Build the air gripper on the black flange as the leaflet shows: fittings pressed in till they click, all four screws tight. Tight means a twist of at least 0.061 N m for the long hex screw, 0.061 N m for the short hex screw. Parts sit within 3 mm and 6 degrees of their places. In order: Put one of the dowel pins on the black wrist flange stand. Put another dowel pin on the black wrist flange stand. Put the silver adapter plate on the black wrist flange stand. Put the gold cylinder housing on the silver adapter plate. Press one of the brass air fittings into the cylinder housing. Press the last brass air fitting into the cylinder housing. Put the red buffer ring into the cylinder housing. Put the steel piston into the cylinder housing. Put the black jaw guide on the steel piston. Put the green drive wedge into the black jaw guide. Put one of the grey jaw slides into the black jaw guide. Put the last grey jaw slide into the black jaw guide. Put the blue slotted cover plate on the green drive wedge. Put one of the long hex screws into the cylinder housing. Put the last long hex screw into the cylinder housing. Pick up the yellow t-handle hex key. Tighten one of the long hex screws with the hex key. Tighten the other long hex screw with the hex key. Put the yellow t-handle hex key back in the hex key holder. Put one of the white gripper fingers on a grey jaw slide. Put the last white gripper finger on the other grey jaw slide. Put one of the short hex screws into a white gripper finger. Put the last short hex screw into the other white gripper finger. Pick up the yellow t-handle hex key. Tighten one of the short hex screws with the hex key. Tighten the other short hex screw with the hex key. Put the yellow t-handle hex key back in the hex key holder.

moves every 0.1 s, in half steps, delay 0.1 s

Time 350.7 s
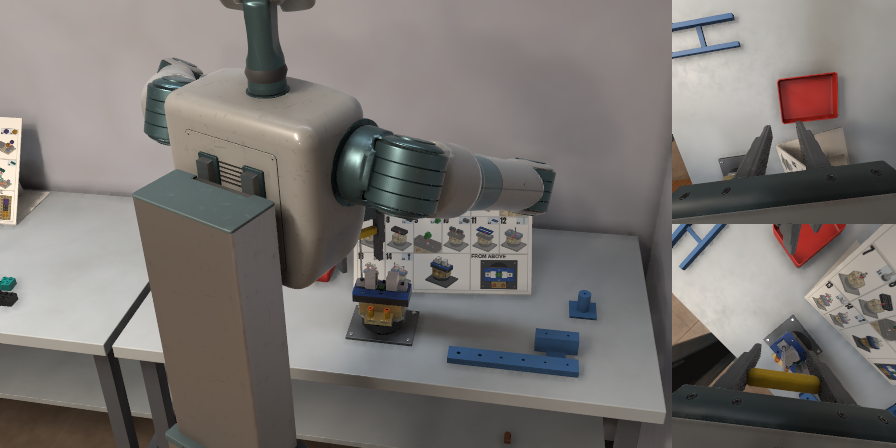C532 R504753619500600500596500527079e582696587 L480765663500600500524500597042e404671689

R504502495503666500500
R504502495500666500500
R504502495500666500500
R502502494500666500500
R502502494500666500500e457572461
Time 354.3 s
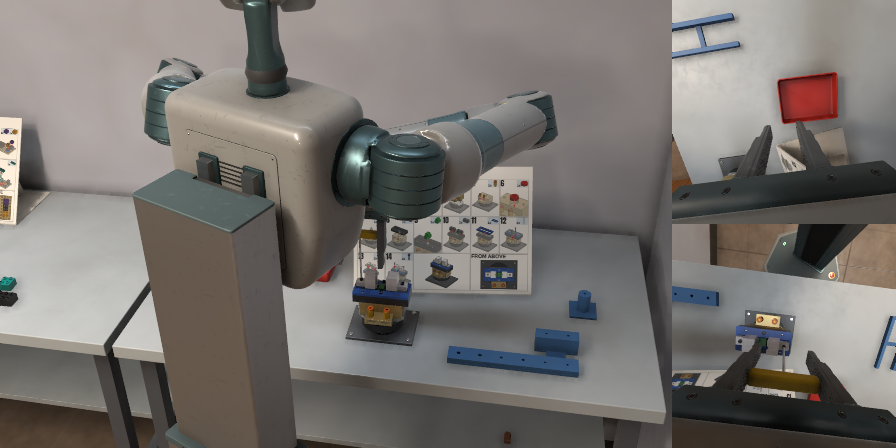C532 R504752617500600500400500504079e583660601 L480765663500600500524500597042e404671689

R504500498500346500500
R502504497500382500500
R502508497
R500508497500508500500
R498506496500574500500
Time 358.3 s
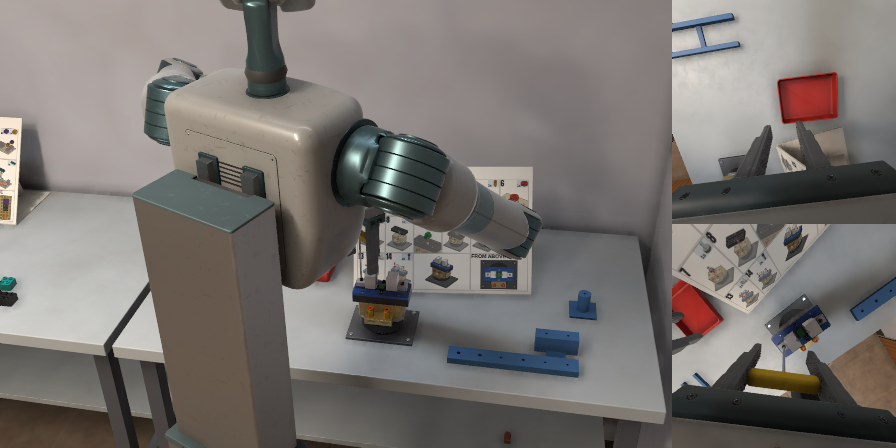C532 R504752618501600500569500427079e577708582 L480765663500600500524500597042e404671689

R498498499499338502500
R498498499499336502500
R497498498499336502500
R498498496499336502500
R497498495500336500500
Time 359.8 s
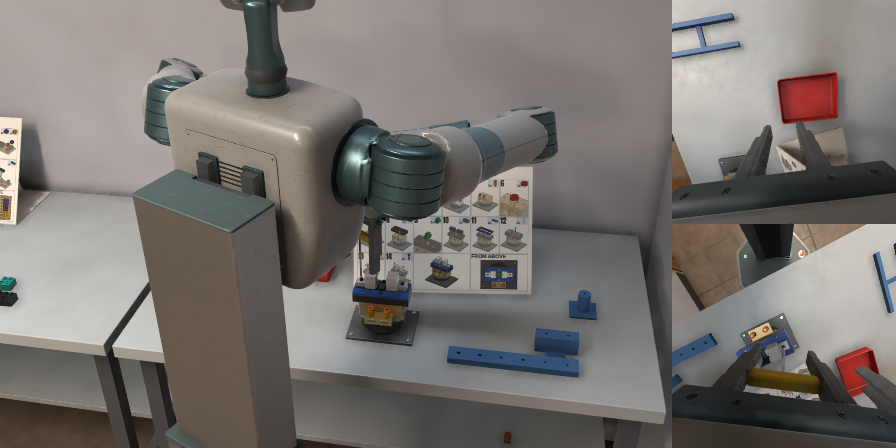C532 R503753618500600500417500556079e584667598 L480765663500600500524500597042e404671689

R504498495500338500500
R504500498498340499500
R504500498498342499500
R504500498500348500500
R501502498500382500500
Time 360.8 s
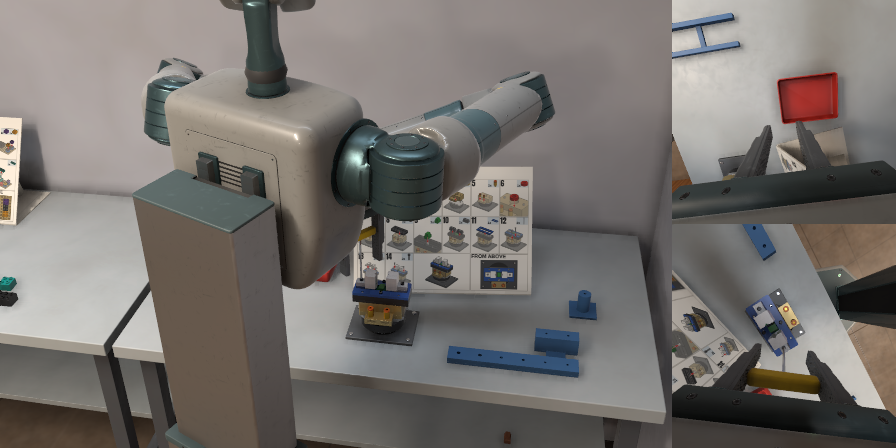C532 R504754617500600500411500455079e582657602 L480765663500600500524500597042e404671689

R497502498502660501500
R497502498500664500500
R497502498500666500500
R496502499502666501500
R498502499502666501500
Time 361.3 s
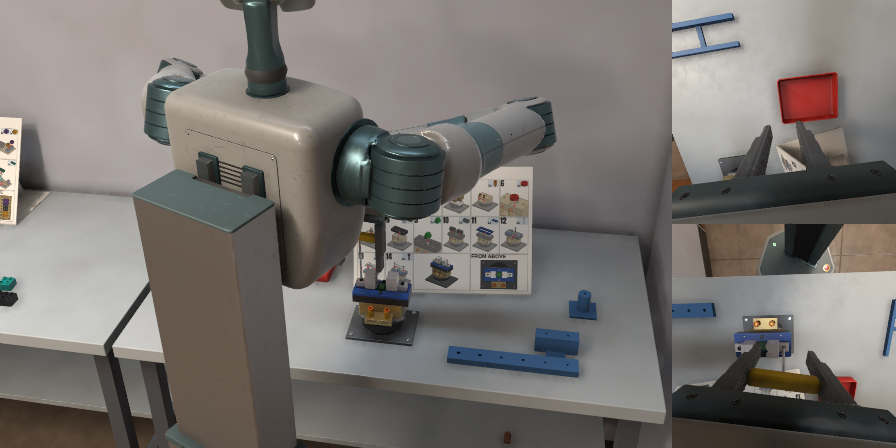C532 R503754618501600500419501559079e583669599 L480765663500600500524500597042e404671689

R498502499502666501500
R500502500502666501500
R500502500502666501500
R500502500502666501500e501566470
R500502500502666501500
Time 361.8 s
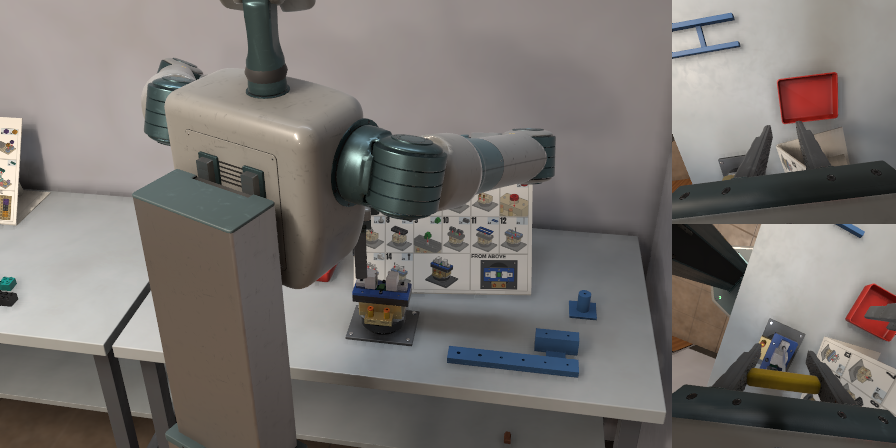C532 R503754618501600500518500598079e584682593 L480765663500600500524500597042e404671689

R501502498502666501500
R501502498502666501500
R503502500502666501500
R504502498502666501500
R502502497502666501500
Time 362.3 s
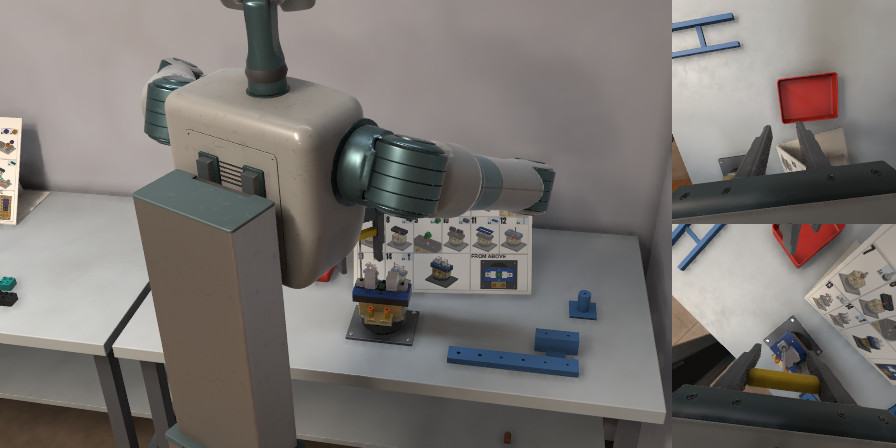C532 R504754619500600500596500527079e582695587 L480765663500600500524500597042e404671689

R502502497502666501500
R502502497502666501500
R504502495502666501500
R502502494502666501500
R502502494502664501500
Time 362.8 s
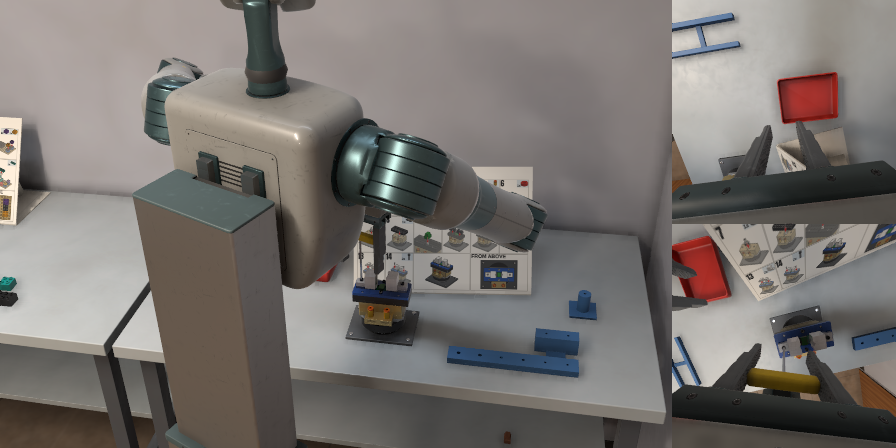C532 R504754618500600500566500425079e575711580 L480765663500600500524500597042e404671689

R501502496500630500500e465558467
R501502496500582500500
hold
hold
hold
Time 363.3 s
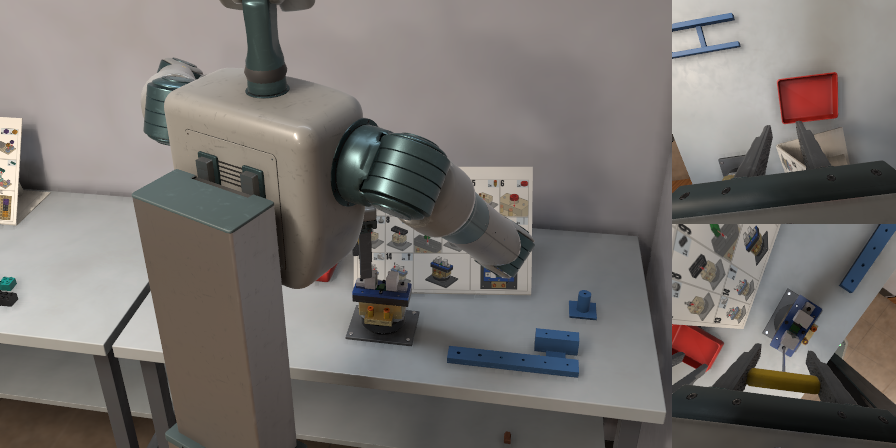C532 R504754618501600500515500401079e570718576 L480765663500600500524500597042e404671689

hold
R500496497e508494503
R500488497500494500500e513484510
R500488497500452500500
R498488499500402500500
R497492500500364500500
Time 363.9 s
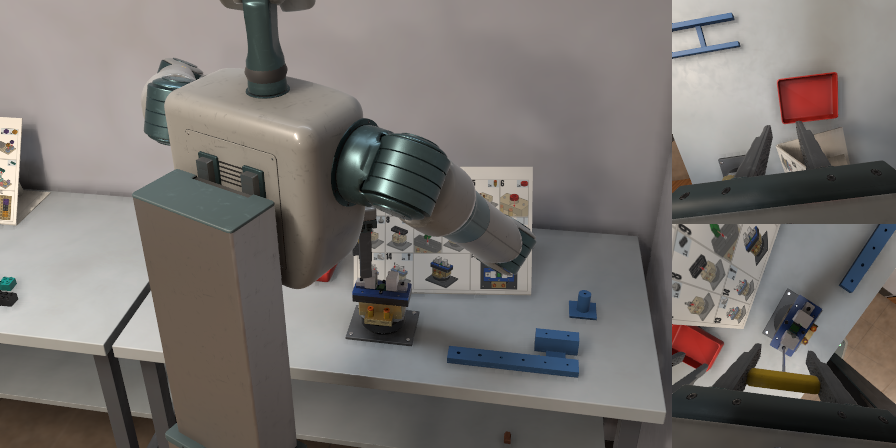C532 R504753618501600500526500403079e573714579 L480765663500600500524500597042e404671689

R497496500499346502500
R498498499499340502500
R498498499499338502500
R498500496499336502500
R498500496499336502500
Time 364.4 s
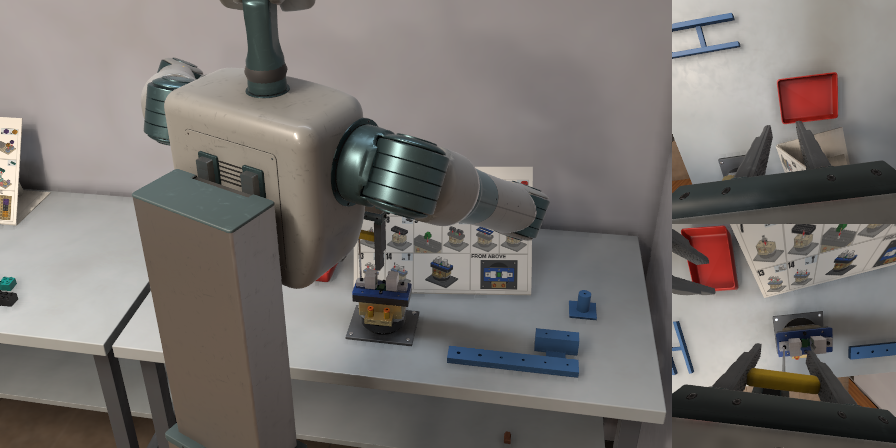C532 R504753619501600500597499475079e580698586 L480765663500600500524500597042e404671689

R498500496499336502500
R498500496499344502500
R498504496500386500500
R500508497500442500500
R500508497500522500500
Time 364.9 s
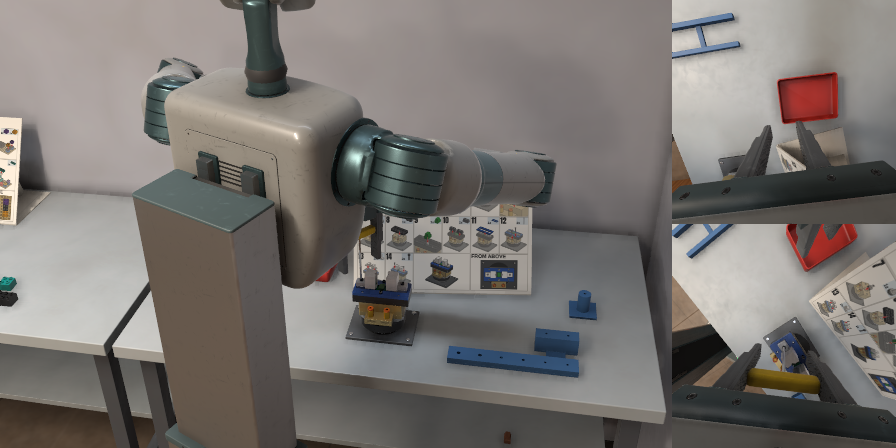C532 R503753619500600500574500567079e583687591 L480765663500600500524500597042e404671689

R501506498502590501500
R501502498502634501500
R502502497502656501500
R502502497502664501500
R502502497502666501500
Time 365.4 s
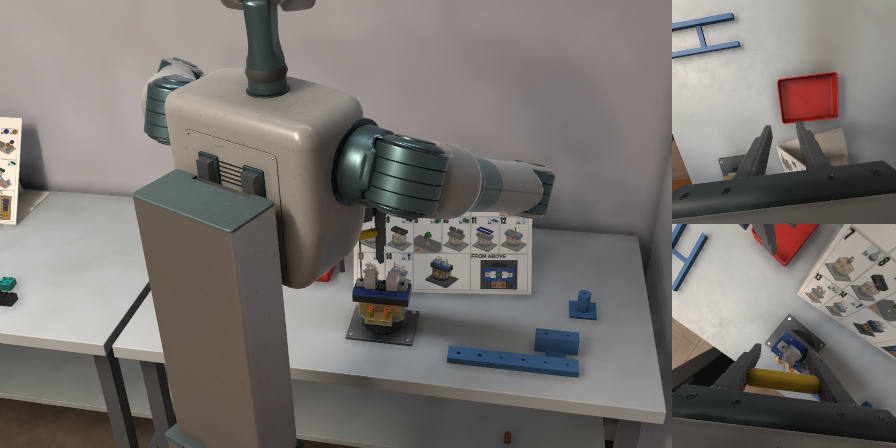C532 R504754619501600500600499509079e581698586 L480765663500600500524500597042e404671689

R502502497502668501500
R501502496502668501500
R502502494502668501500
R502502494502660501500
R501502496500618503500
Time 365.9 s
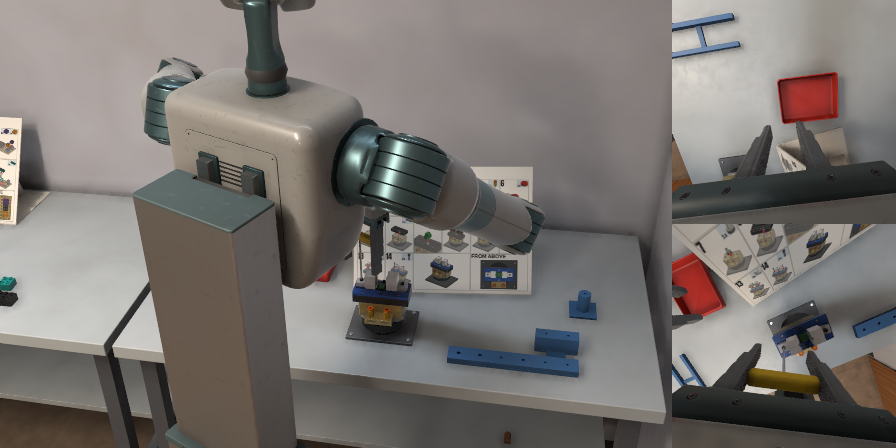C532 R504754618501600500552500415079e574713579 L480765663500600500524500597042e404671689

R501502496500570503500
hold
hold
hold
hold
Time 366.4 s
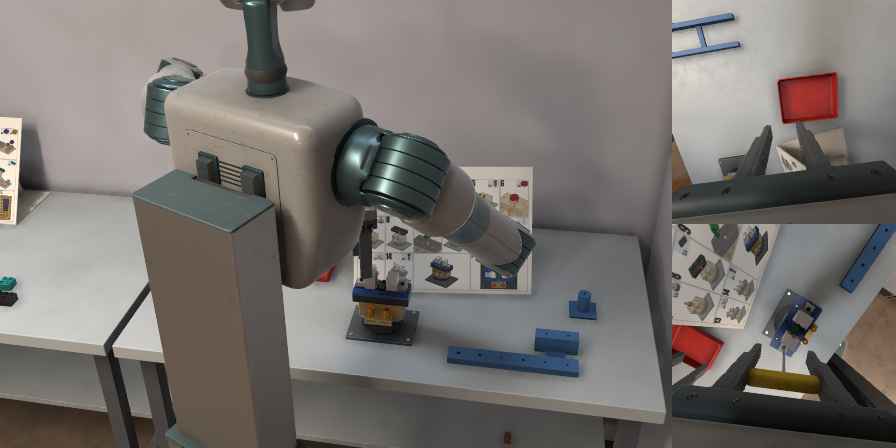C532 R505754618500600500515500401079e571717576 L480765663500600500524500597042e404671689

hold
R500502497500490500500e519476512
R500500497500480500500e532458520
R500500497500478500500e535452523
R502500497e529460518
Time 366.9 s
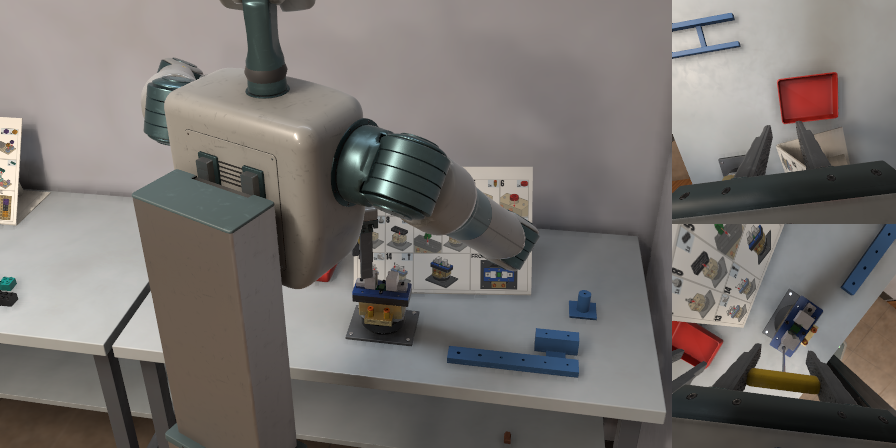C532 R504754618500600500523500403079e574713579 L480765663500600500524500597042e404671689

Re520474510
R502498497
R502488497e511482509
R502474497e516466518
R502442497500494500500e529424541
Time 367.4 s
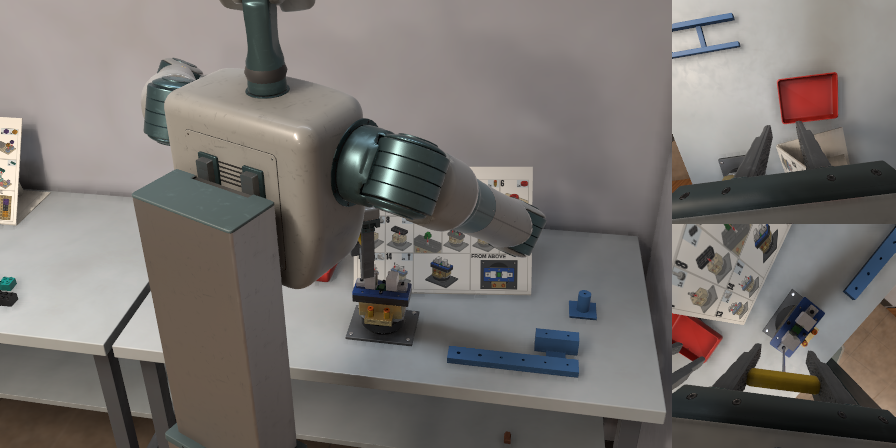C532 R505753618500600500526500403079e577708581 L480765663500600500524500597042e404671689

R504412498500486500500e544376560
R517386498500478500500e559330567
R537378499499476502500e573308550
R570390499499474502500e586334507
R599412497499474502500e595376463
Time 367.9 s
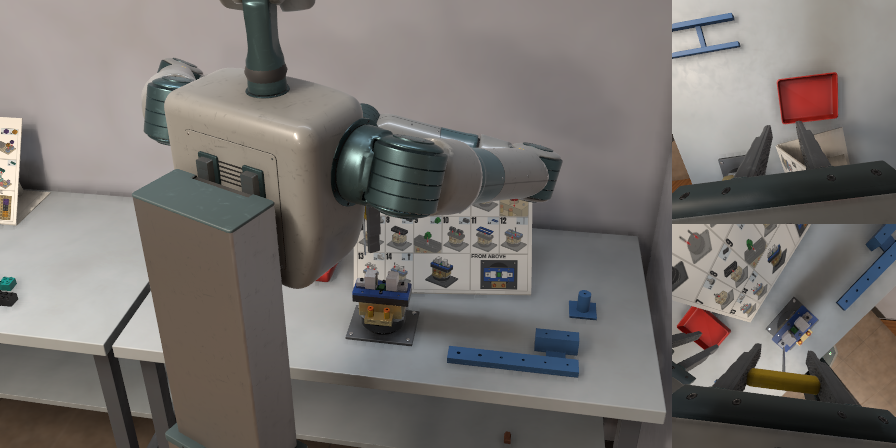C532 R509733619501600501538501407079e588679591 L480765663500600500524500597042e404671689

R624446498499472502500
R638476499499472502500
R644498502500472500500
R644512502500474500500
R646516503501474498500
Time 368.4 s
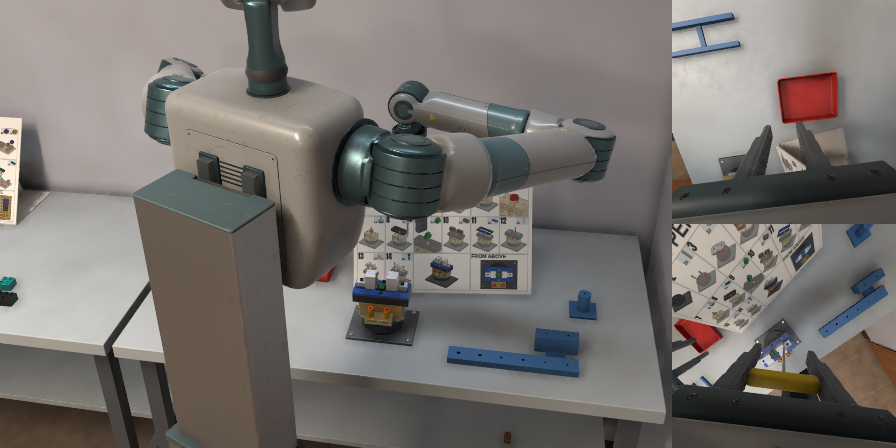C532 R535728619499600500555500416079e607669574 L481765663500600500524500597042e404671689

R646518503501474498500
R646518503501472498500
R647518501501472498500
R646518503501472498500
R647518501501472498500e534482422
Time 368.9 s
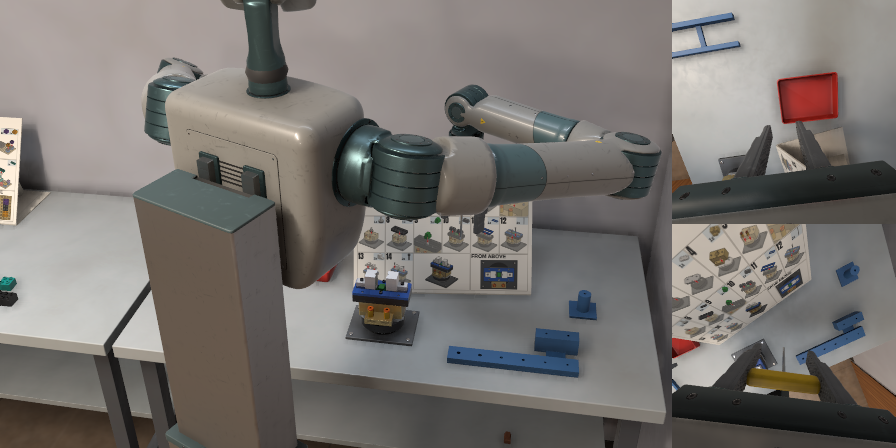C532 R564732620499600500569500428079e618666554 L480765663500600500524500597042e404671689

R646518503501472498500
R646518503501474498500e520496439
R646518503501474498500e515504446
R646518503501472498500
R644520502501472498500
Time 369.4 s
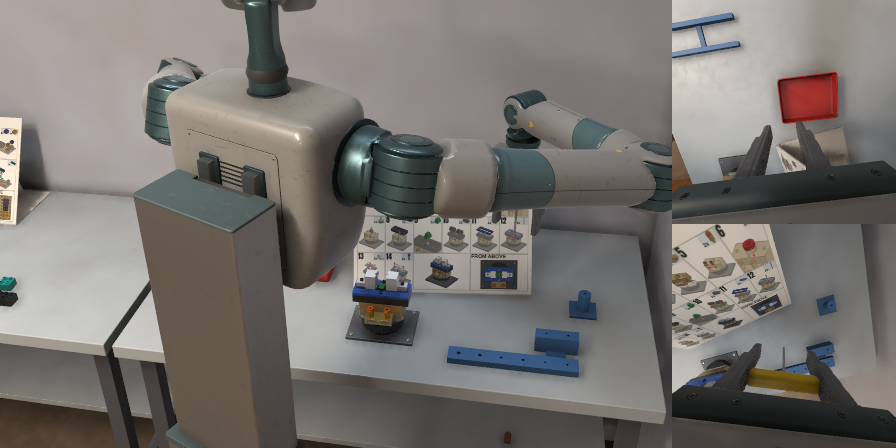C532 R593736621499600500582500442079e622665541 L480765663500600500524500597042e404671689

R644522502501472498500
R638532502501472498500
R634546501501472498500
R617572503501472498500
R598594501500474497500
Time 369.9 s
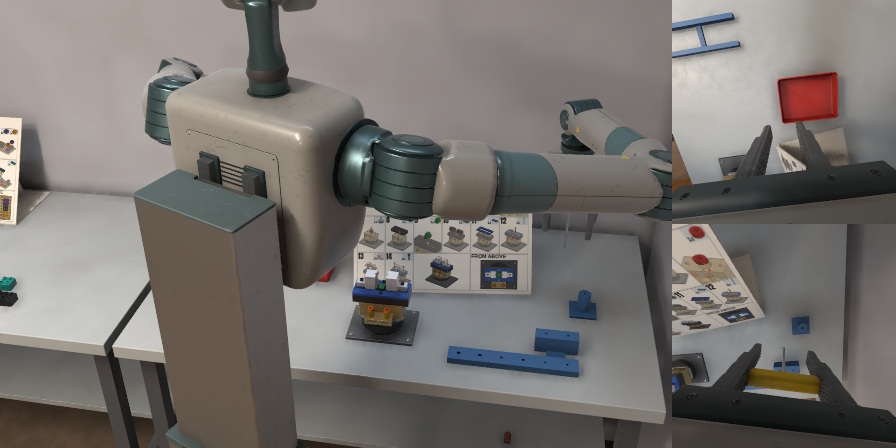C532 R620744622499600500591501459079e623666537 L481765663500600500524500597042e404671689

R567616502501474496500
R543624501501474496500
R520610500502478497500
R507584501501482498500
R498550499
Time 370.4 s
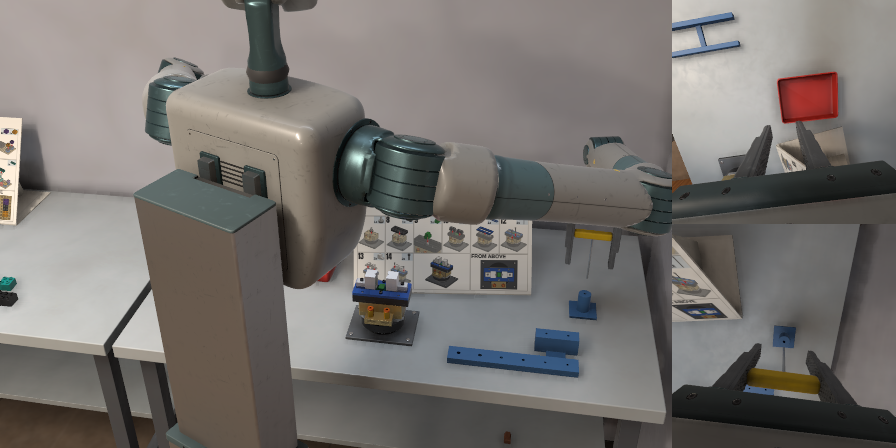C532 R630765623500600500597500474079e620676540 L481765663500600500524500597042e404671689

R498524499
hold
hold
hold
hold
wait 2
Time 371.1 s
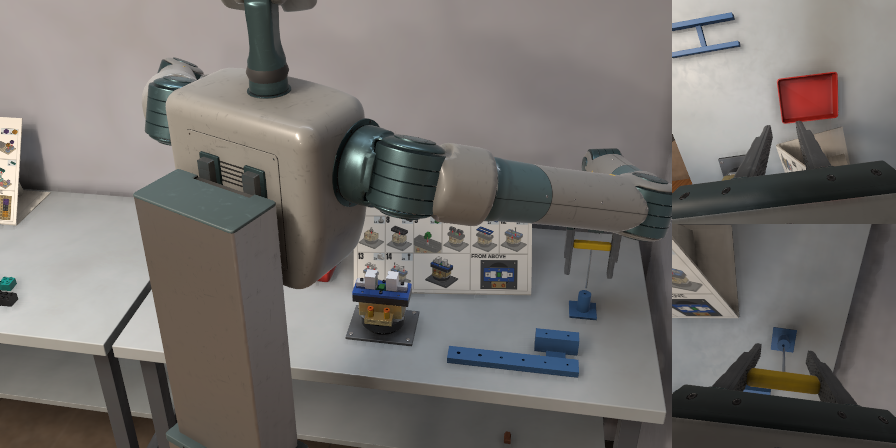C532 R630769623500600500597500476079e619677541 L481765663500600500524500597042e404671689

R496496499
hold
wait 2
R498510499
R498524499
R498528499
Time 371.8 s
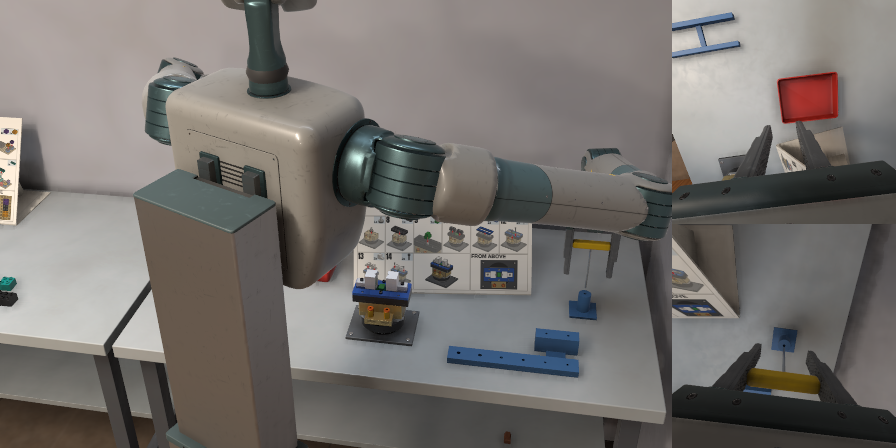C532 R630769623500600500597500476079e619678541 L481765663500600500524500597042e404671689

R498524499
hold
hold
R498504496
hold
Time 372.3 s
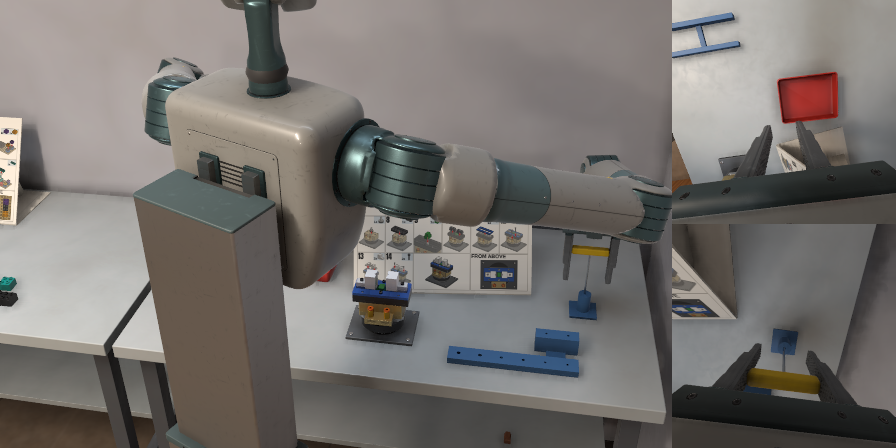C532 R630773623500600500597500476079e618680542 L480765663500600500524500597042e404671689

hold
R500498497
R498494496
R498492496
hold
R500494497
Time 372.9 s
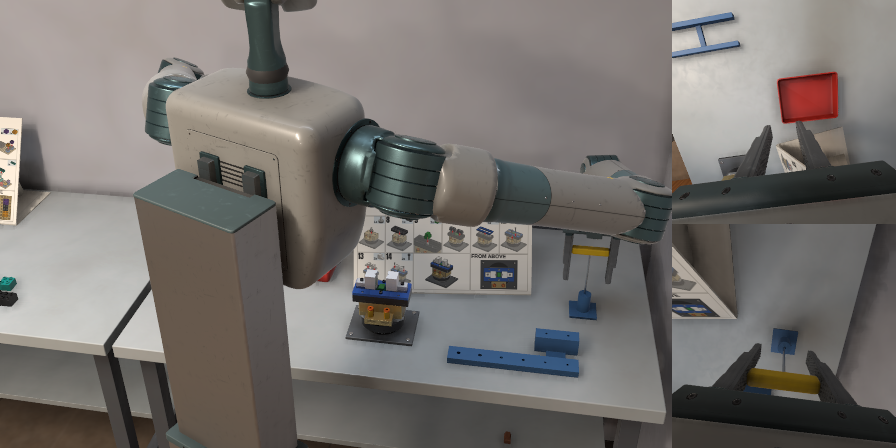C532 R630772623500600500597500476079e618679542 L481765663500600500524500597042e404671689

hold
R500504497
R498508499
hold
R498504499
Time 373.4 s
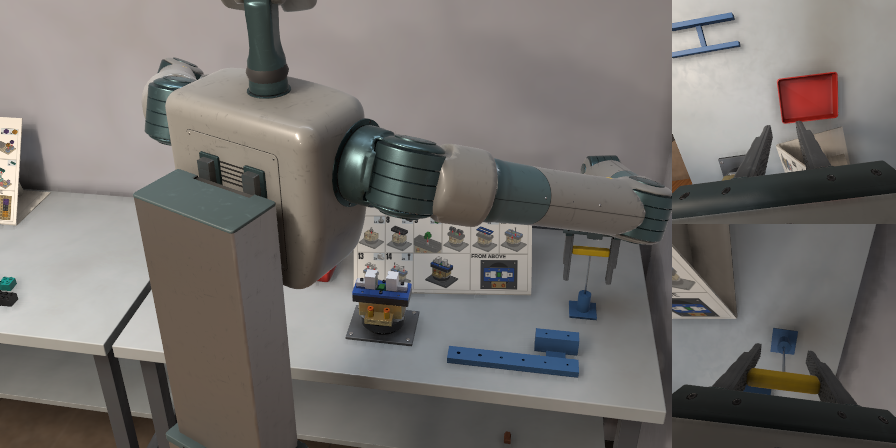C532 R630773623500600500597500476079e618680542 L481765663500600500524500597042e404671689

hold
hold
hold
R498516499
R498534499
R497550498
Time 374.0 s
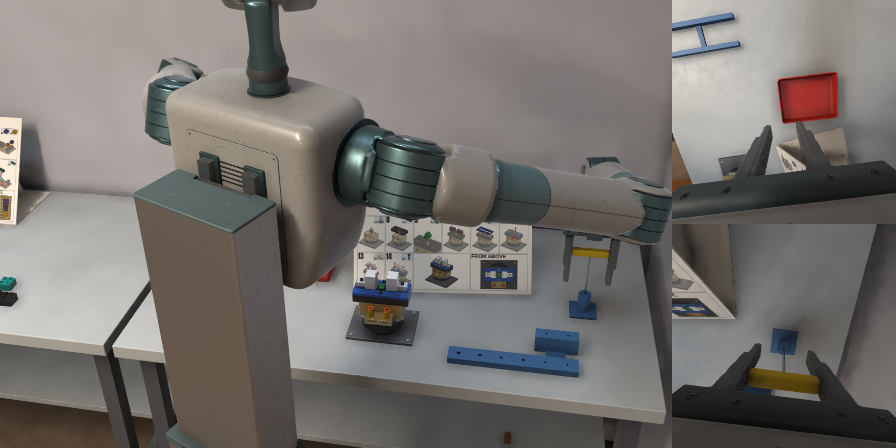C532 R630775623500600500597500476079e617681542 L481765663500600500524500597042e404671689

R498552499
R498542499
R500526497501500498521
hold
hold
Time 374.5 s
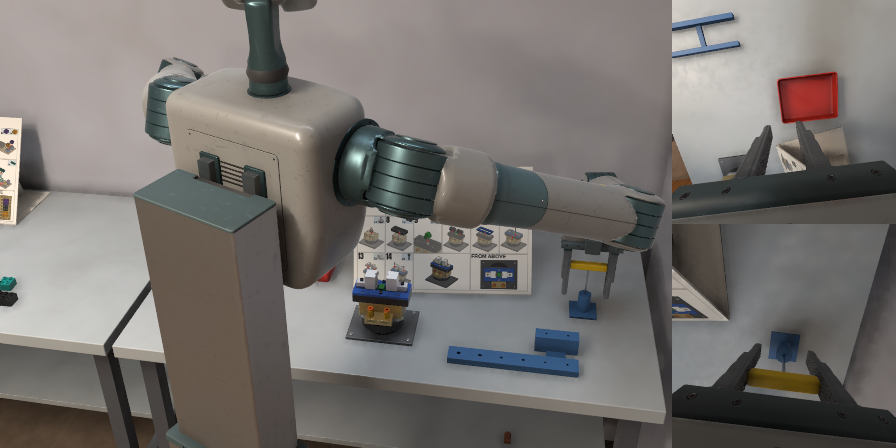C532 R630783623500600500597500476100e615685544 L481765663500600500524500597042e404671689

hold
R498496499
R498484499
R498464499
R498432499
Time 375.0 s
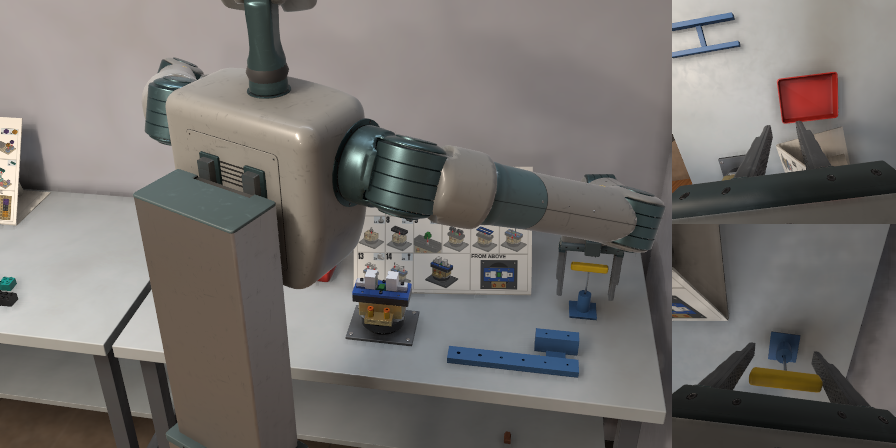C532 R630783623500600500597500476100e616684543 L481765663500600500524500597042e404671689

R500404497e521448489
R498380499
R497374498
R497388498
R498412496
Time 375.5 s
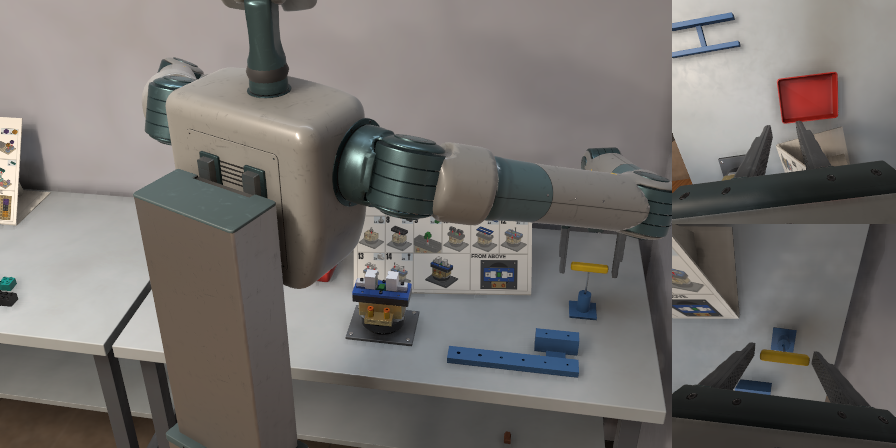C532 R630763623501600501597500476100e621673539 L481765663500600500524500597042e404671689

R498440496
R497460498
hold
R498488499
hold
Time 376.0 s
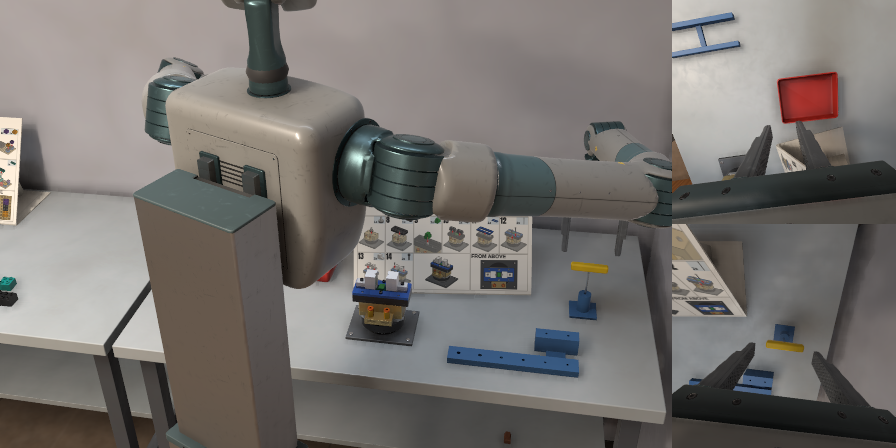C532 R630753623500600500597500476100e622669538 L481765663500600500524500597042e404671689

hold
hold
hold
hold
hold
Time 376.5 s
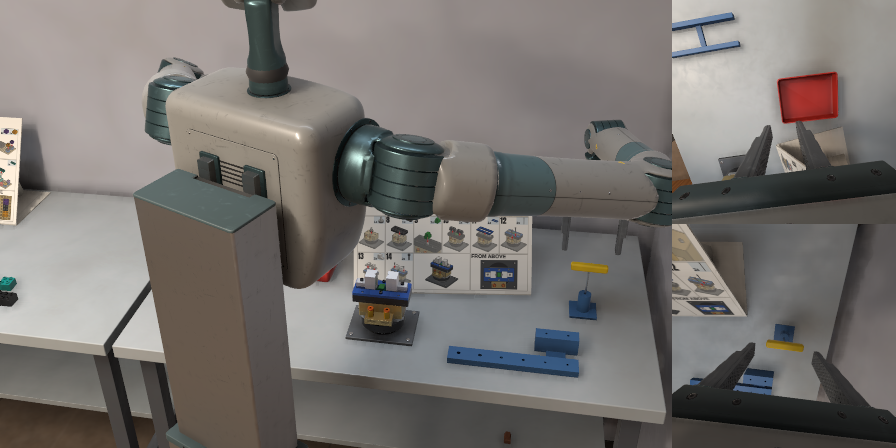C532 R630753623500600500597500476100e622669538 L481765663500600500524500597042e404671689

hold
hold
hold
